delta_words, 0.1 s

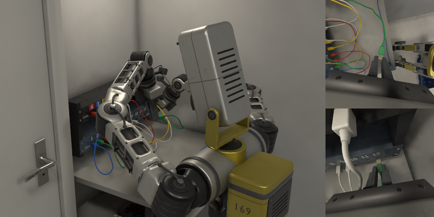R -37 740 1826, -55 77 34, 52 0 85, 13. L -27 605 1469, 19 97 13, 55 1 -84, 10. Base. Camera 832, 0 37 93, 100 0 0

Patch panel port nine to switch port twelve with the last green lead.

R left 6 down 1 away 4 tipaway 0 close 13 L right 0 close 10 B500500500
